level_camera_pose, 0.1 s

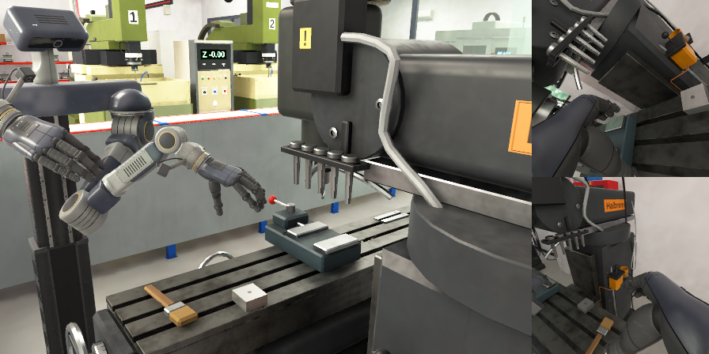R -351 213 823, 49 78 39, 75 -15 -64, 96, tips 15 -12 123, 21 106 124, 4 106 125, -13 107 122, -28 104 102. L -67 374 1026, 36 93 9, -85 28 45, 96, tips 15 12 123, 21 -106 124, 4 -106 125, -13 -107 122, -28 -104 102. Camera 1633, 0 27 96, 100 0 0
R412553456549578539575485436096t500500500i500500500m500500500r500500500l500500500 L483593506536593509415528545096t500500500i500500500m500500500r500500500l500500500

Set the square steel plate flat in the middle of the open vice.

L485597499540590517421524557096
